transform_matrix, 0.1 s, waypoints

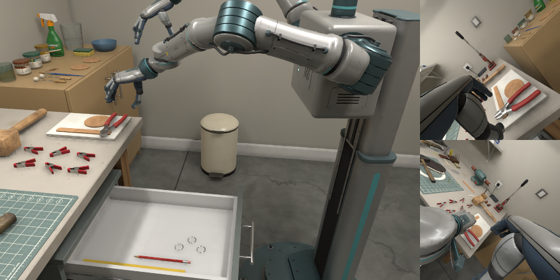R 575 -165 564, 0 0 -100, 100 10 0, 93, tips 15 -10 122, 21 103 119, 4 105 123, -13 105 119, -28 101 98. L 680 -80 390, 28 4 -96, -95 13 -27, 59, tips 15 -10 122, 21 -84 123, 4 -85 123, -13 -85 119, -27 -86 105. Camera 420 909 798, -2 -87 -49, -100 2 1
right matrix: -0.096 0.995 0.002 0.575 0.995 0.096 0.000 -0.165 -0.001 0.002 -1.000 0.564; gripper: 0.093; thumb: 0.015 -0.010 0.122; index: 0.021 0.103 0.119; middle: 0.004 0.105 0.123; ring: -0.013 0.105 0.119; little: -0.028 0.101 0.098
left matrix: -0.118 -0.952 0.282 0.680 -0.990 0.134 0.039 -0.080 -0.075 -0.275 -0.959 0.390; gripper: 0.059; thumb: 0.015 -0.010 0.122; index: 0.021 -0.084 0.123; middle: 0.004 -0.085 0.123; ring: -0.013 -0.085 0.119; little: -0.027 -0.086 0.105

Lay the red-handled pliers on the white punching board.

right matrix: -0.096 0.995 0.002 0.576 0.995 0.096 -0.001 -0.165 -0.001 0.001 -1.000 0.564
left matrix: -0.122 -0.953 0.279 0.678 -0.989 0.140 0.045 -0.079 -0.082 -0.270 -0.959 0.391; gripper: 0.060; index: 0.021 -0.085 0.123
